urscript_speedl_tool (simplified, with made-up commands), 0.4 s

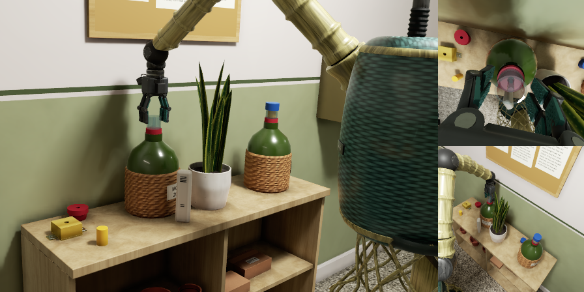R -216 320 1683, -1 100 0, 81 1 59, 69. Camera 667, 1 24 97, 100 -5 0

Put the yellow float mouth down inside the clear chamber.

speedl(in_tool([-0.055, -0.057, -0.132, 0.00, 0.00, 0.00]), a=5)
rq_move(105)
